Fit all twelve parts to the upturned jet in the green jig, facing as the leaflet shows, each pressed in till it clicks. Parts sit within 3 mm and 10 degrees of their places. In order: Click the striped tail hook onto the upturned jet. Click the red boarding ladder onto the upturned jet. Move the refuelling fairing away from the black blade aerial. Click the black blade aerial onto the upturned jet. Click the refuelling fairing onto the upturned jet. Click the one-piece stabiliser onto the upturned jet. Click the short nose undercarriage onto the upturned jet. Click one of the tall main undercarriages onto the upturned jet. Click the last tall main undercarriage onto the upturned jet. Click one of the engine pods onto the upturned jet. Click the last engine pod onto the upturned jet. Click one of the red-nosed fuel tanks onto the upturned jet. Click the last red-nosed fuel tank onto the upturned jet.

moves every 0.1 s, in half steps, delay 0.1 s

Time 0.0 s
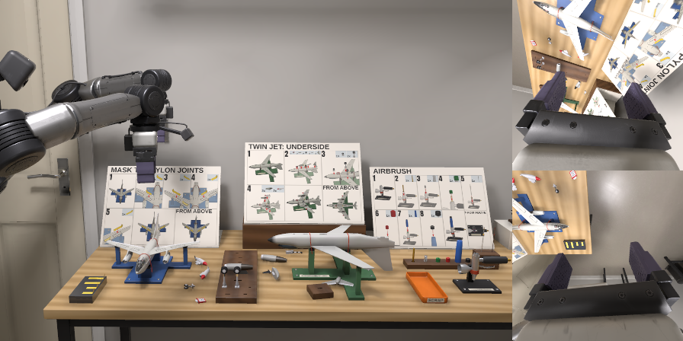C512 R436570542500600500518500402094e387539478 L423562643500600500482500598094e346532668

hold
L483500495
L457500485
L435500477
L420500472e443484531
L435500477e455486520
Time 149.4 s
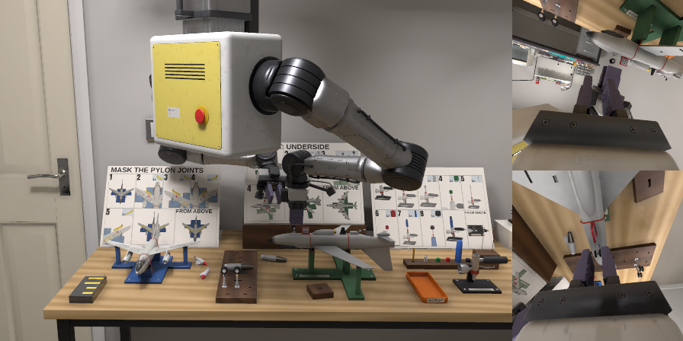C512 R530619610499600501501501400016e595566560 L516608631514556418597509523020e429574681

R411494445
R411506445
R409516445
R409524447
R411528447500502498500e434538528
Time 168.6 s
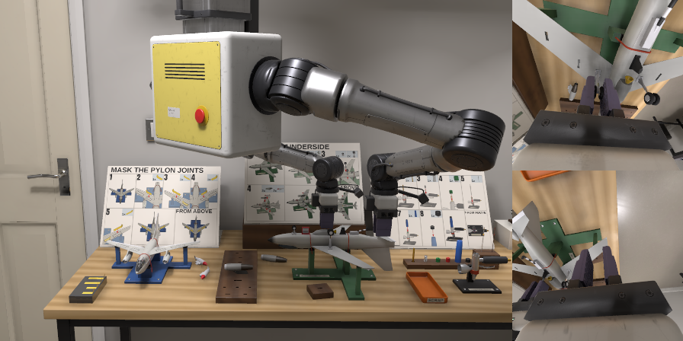C512 R585614571500600500500500400019e610539498 L555627621500600500500500400013e490567670

hold
hold
L498506500
L500498500
L500496500
hold
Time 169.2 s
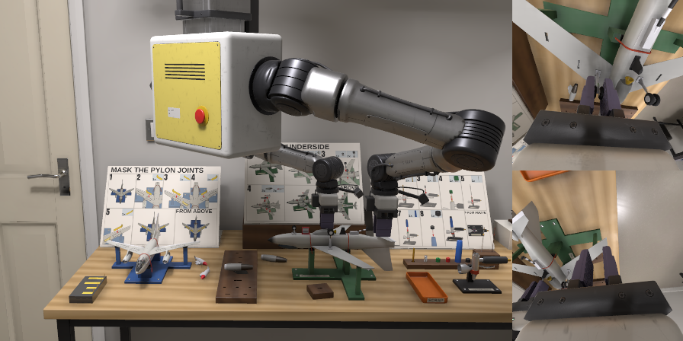C512 R585614570500600500500500400019e610540498 L555627621501600500500500400013e490567670

hold
L500496500500500502500
hold
R500500500500500500514 L500496500500500500510
L500496500500500500506
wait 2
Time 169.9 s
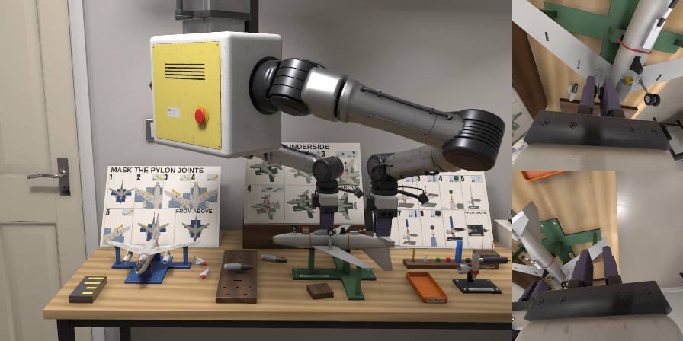C512 R585614570500600500500500400019e610539498 L555627621501600500500500400013e490567670

hold
hold
R496502501 L500498500
R475506509 L500484500
R449512519 L496468503
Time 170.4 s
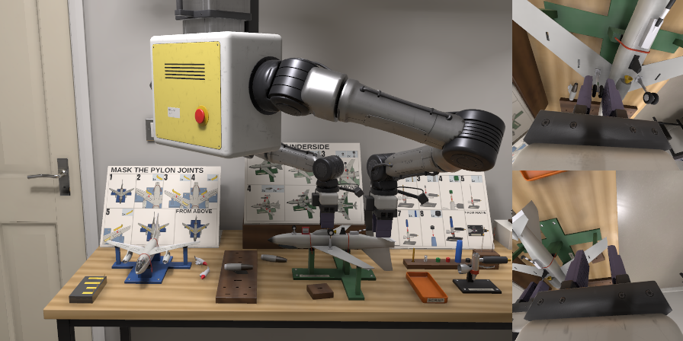C512 R585615571500600499500499400033e610540498 L555626621500600500500500400019e490566670

R422518528e502538557 L485456517
R404522534e499550571 L473454529
R395522537e492558581 L464464537
R391520536 L464478535
R393518536 L477490520
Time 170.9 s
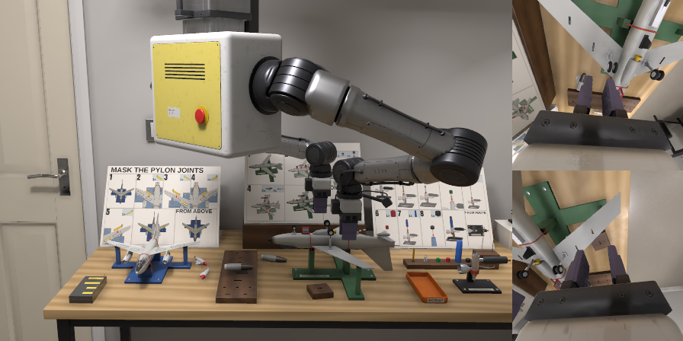C512 R561620579500600500500500400033e610551514 L549615628501600500500500400019e486561677

R393520538 L493496507
R395520537
R393520538 L500500500
R393520536
R393522536
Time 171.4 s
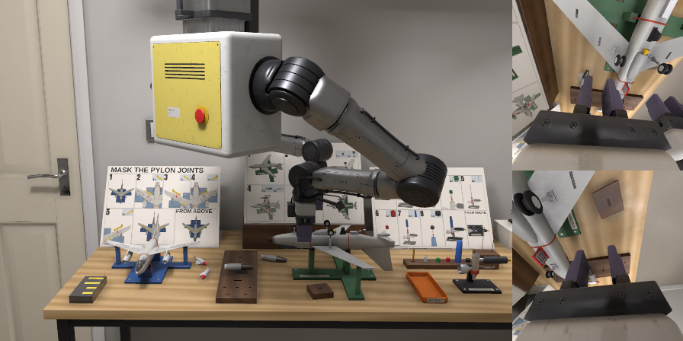C512 R529626590500600499500499400033e595573543 L547614629500600500500500400019e483560679

R395524535
R395528535
R397532535
R400538534
R414544530
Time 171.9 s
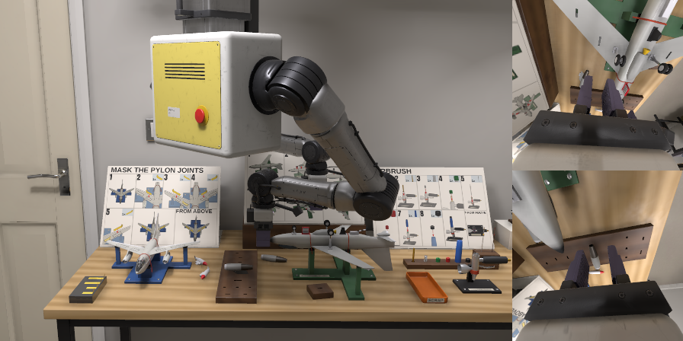C512 R503633599500600499500499400033e578584558 L547614629500600500500500400019e483560679

R429544523
R462528513
R489508504
R502500500
hold
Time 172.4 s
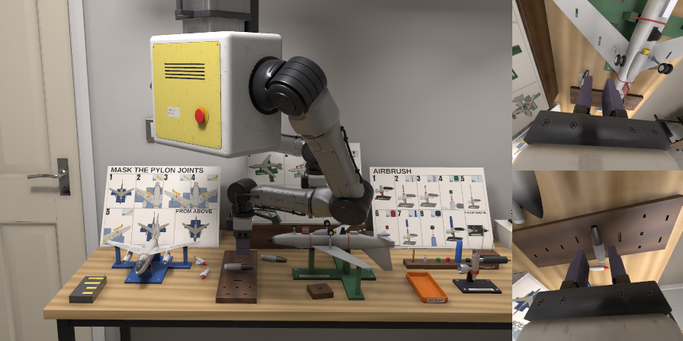C512 R491640603500600499500499400033e563590565 L547614629500600500500500400019e483560679

R500504500
R502522500502500500500
R502540500
R500546500
R500542500
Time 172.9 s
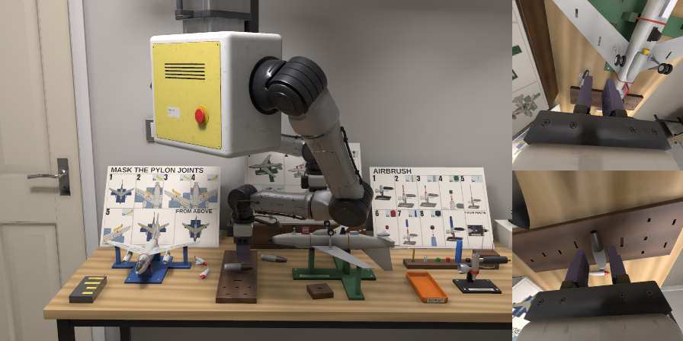C512 R491647603500600500500500400033e562591564 L547614629500600500500500400019e483560679

R500534500
R500526500
R500518500
R500512500
R500506500
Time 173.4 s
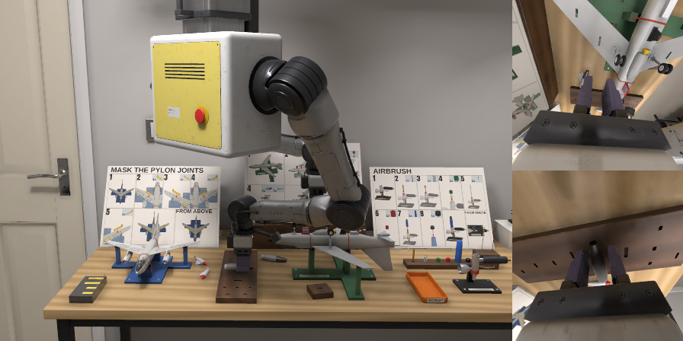C512 R491654603500600500500500400033e561592563 L547614629500600500500500400019e483560679

hold
hold
R500500500500500500467
hold
hold
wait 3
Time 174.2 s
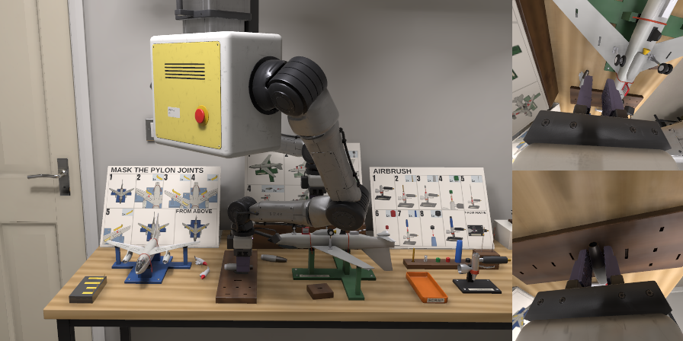C512 R491654603500600500500500400021e561592563 L547614629500600500500500400019e483560679

hold
hold
R500496500
R506474499
R516450497
R547436490
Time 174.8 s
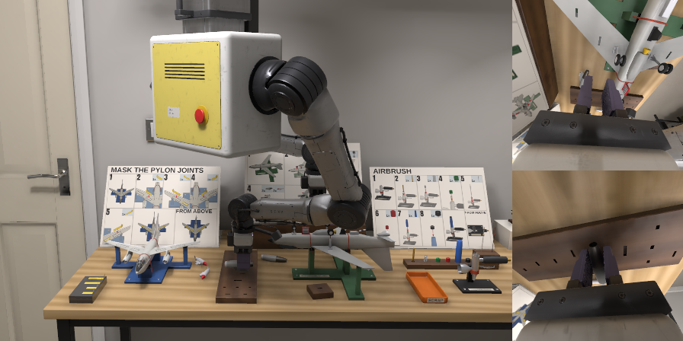C512 R493649603500600501500501400021e564591563 L547614629500600500500500400019e483560679

R574430485
R594432479
R602438478e588456456
R606446477
R607450475 L500500500
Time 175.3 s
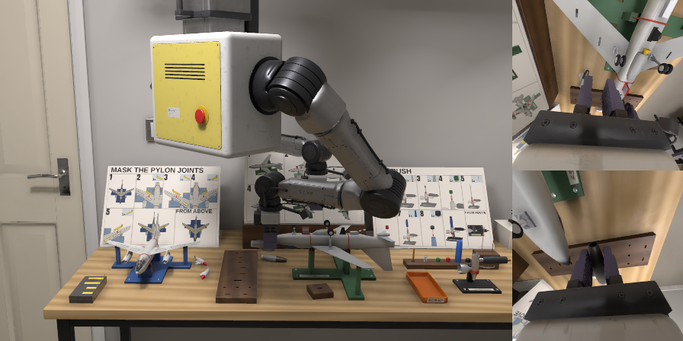C512 R514633598500600501500501400021e581582557 L547614629500600500500500400019e483560679

R610456476
R611462476
R611468476
R611476474500498500500
R604492477
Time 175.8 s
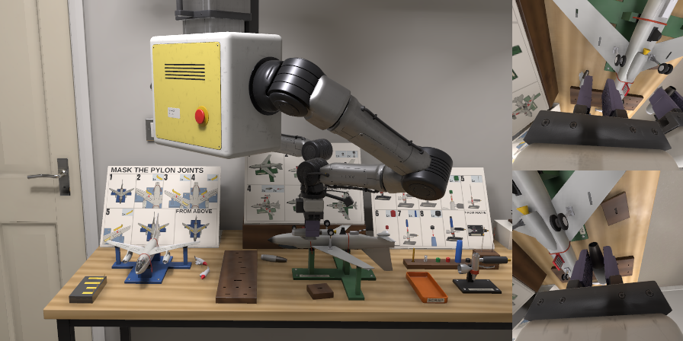C512 R544622591500600501500501400021e602566538 L547614629500600500500500400019e483561680

R588506480
R551508489
hold
hold
hold
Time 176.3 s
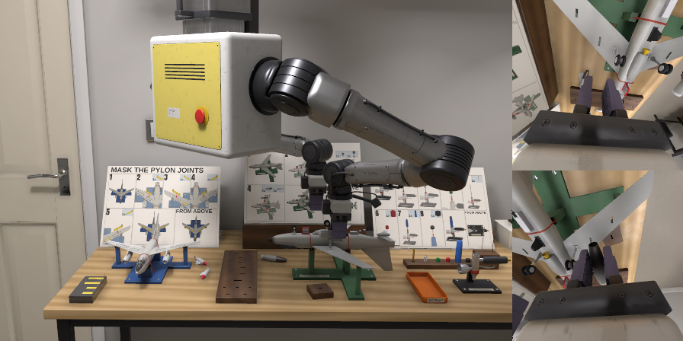C512 R559622588500600501501501400021e608557525 L547614629500600500500500400019e483561679

hold
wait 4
R499510506
R499522514
R499526518498502500500
R501524516
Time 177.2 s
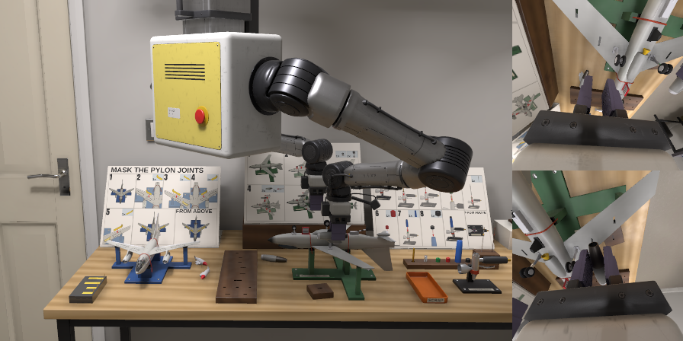C512 R559625590500600500500500400021e607559528 L547614629500600500500500400019e483561679

R502524510
R498524502
R498518500
R500512500
R502506500
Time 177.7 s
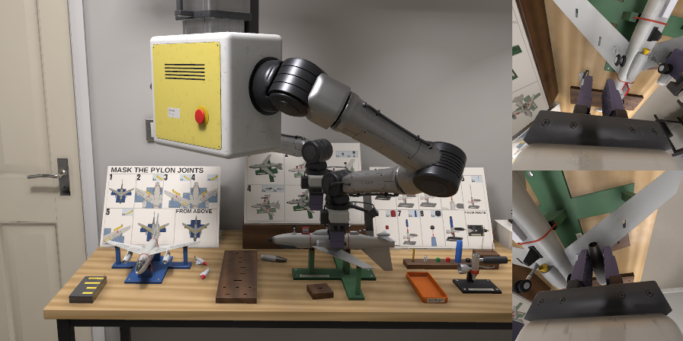C512 R559631592500600500500500400021e605561529 L547614629500600500500500400019e483560679

hold
R500502500
hold
hold
R500502498
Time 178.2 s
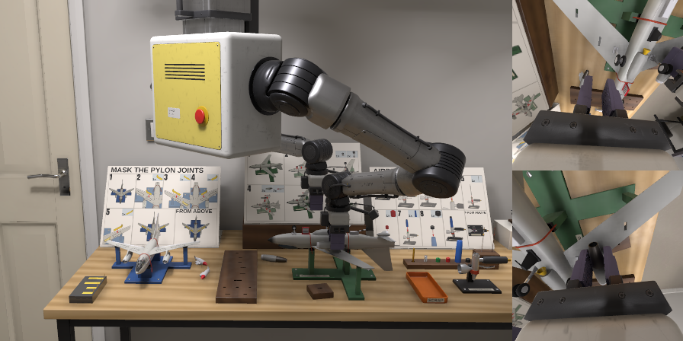C512 R559632591500600500500500400021e605562529 L547614629500600500500500400019e483561679

hold
R500502500
hold
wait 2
R498504500
R498508500
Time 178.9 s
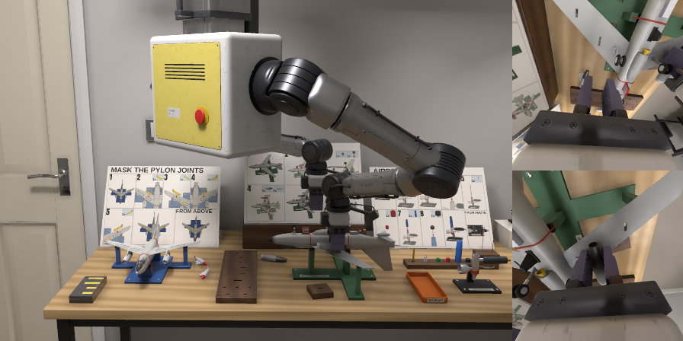C512 R559632591500600500500500400021e605562529 L547614629500600500500500400019e483561679

R500512498
R500516498
R500516498
hold
hold
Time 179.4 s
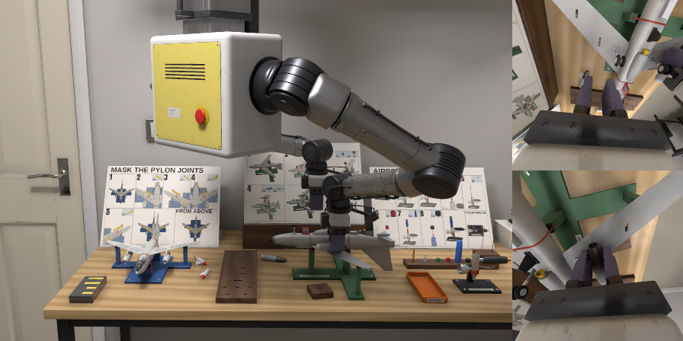C512 R559633591499600500500500400021e605562529 L548614629500600500500500400019e483560679

R500506498
R498498498
R498496498
hold
hold
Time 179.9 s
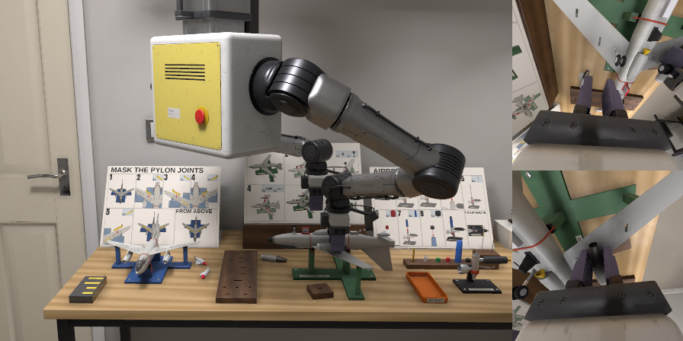C512 R559633591500600500500500400021e605562529 L547614629500600500500500400019e483561679

R498496498500500500510 L500500500500500500514
R498496498500500500506
hold
hold
hold
hold
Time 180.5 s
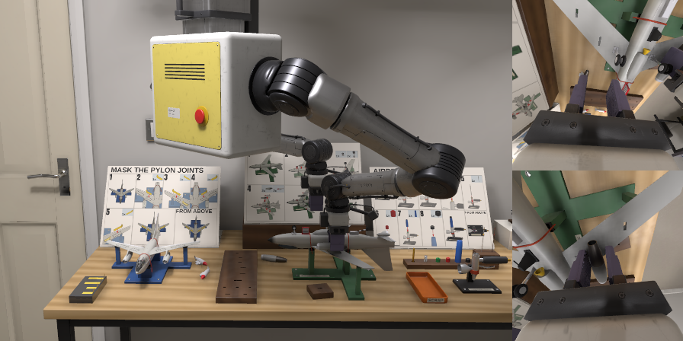C512 R558632591500600500500500400027e605562529 L547614629500600500500500400033e483560679

R500498500 L496502501
R500486500 L480514504499502492500
R500468500 L461528509497506484500
R500448500 L438540515496508476500
R500436500 L424548520495510470500
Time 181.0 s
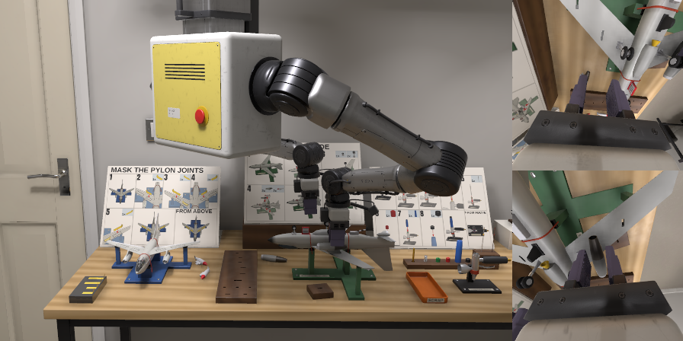C512 R559626591500600500500500400027e607559528 L540620631511599498497499400033e471563683

R500436502 L414550520494510467500
R500446500 L410550520494510465500
R500468500 L410550520496512464500
L412552520496512464500
L416556519496510464500
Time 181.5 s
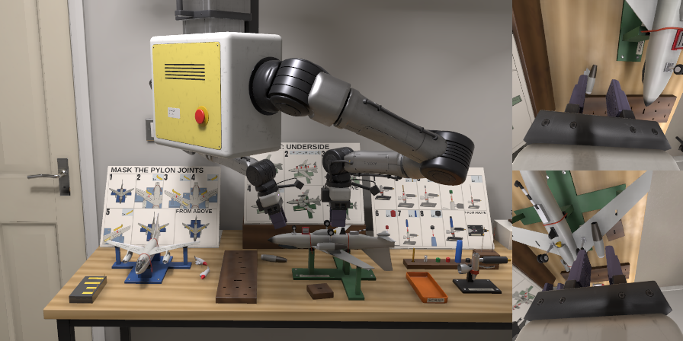C512 R559614591500600500500500400027e609554528 L518632636539592492486497401033e442566687

L422560518498508466500
L441566513498508468500
L463564509499508474500
L482540503499504484500
L494514503
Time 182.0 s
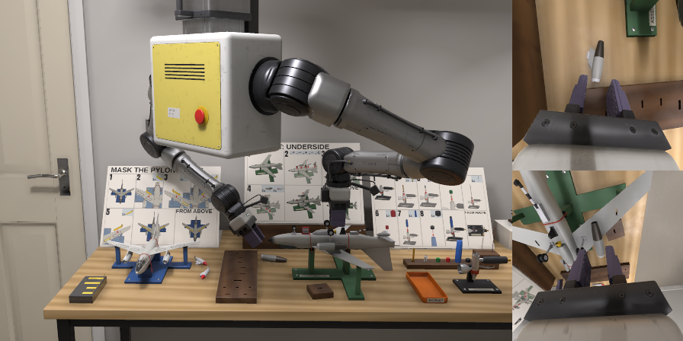C512 R559614591500600500500500400027e609554529 L502648640562577486478500402033e415568681

R500500500
hold
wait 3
L502500498
hold
hold
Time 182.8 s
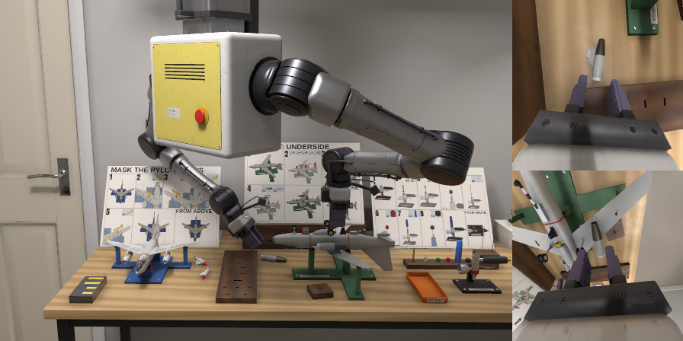C512 R559614591500600500500500400027e609554529 L502649640563577486478500402033e413569680

hold
L512514498
L526528495
L531534492
L527532493
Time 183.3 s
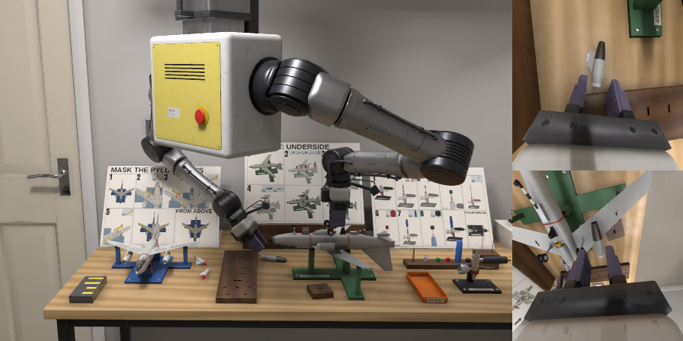C512 R559614591500600500500500400027e609554529 L507654639563577486478500402033e418573678

L519526494
L515520495
L510514498
L508510499
hold
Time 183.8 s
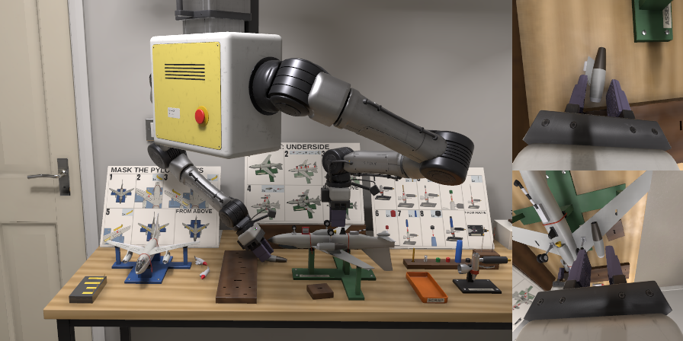C512 R559614591500600500500500400027e609554529 L511659638563577486478500402033e422577677

hold
hold
R500500500500500500504 L500500500500500500467
hold
hold
hold
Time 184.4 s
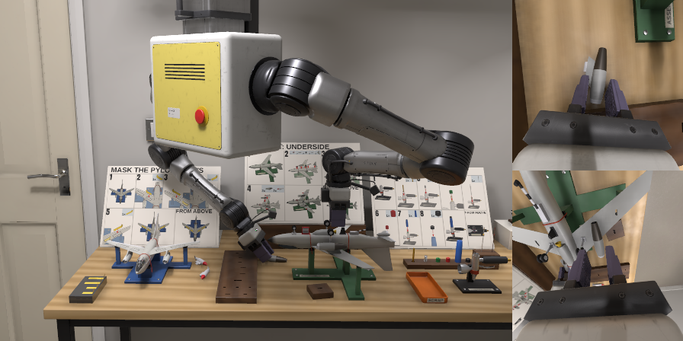C512 R559614591500600500500500400029e609554529 L511659638563577486478500402024e422577676

hold
hold
R496500511502498502500 L496488501
R488502533509496504500 L488466502e481482509
R478500559518492507500 L491446506492494499500e474474515
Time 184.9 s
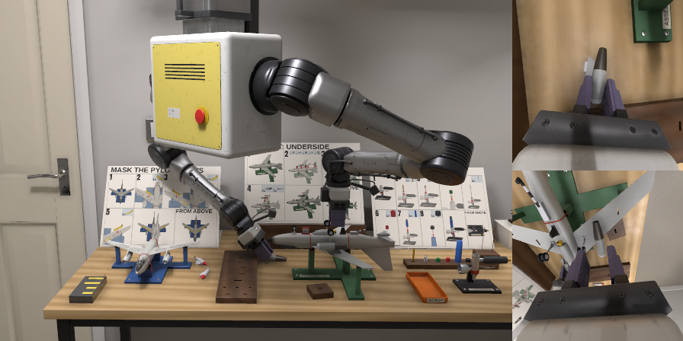C512 R558614593499600501501501400031e609555529 L510657638563577486478500402020e422577677

R469498579526490510500 L502434502478482500500
R464494592530488511500 L524426500464472500500
R463494598532488510500e485514550 L544420498453466500500
R461498600534488510500 L562420497447464501500
R461506600534488508500 L574424493445466502500
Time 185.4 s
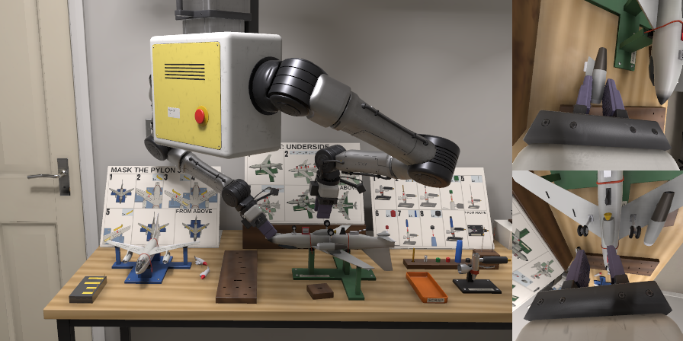C512 R549614616489596526510527404031e606559540 L516638638566572478501471404020e418570681

R464516592532488506500 L572432491448468503500
R471526578530490507500 L560440493454472504500
R481526550521492504500 L542456496468482504500
R489514520511496502500 L520480498486492502500
hold
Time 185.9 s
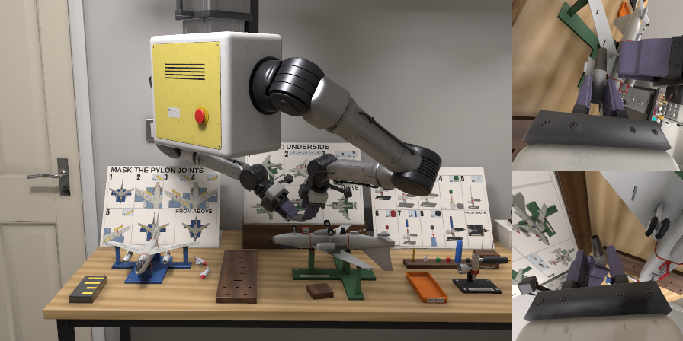C512 R541619636481587546516549414031e599566549 L531623637570563468523437426020e427569684

hold
R502500500
hold
hold
R502500502
hold
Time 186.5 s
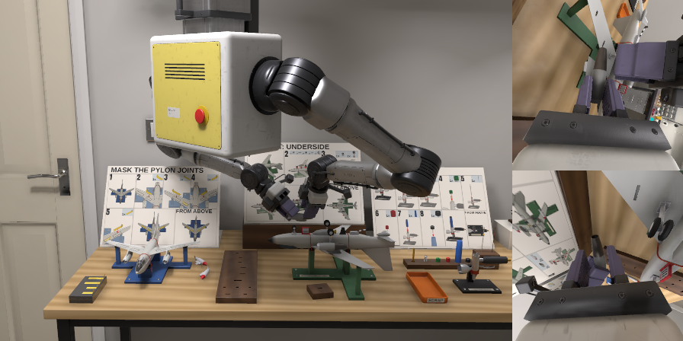C512 R541619636480586547516550415031e599567549 L531623637570563468523437426020e428569684

hold
hold
R499510504509504503500
R497520509515506503500
R496524509511504504500
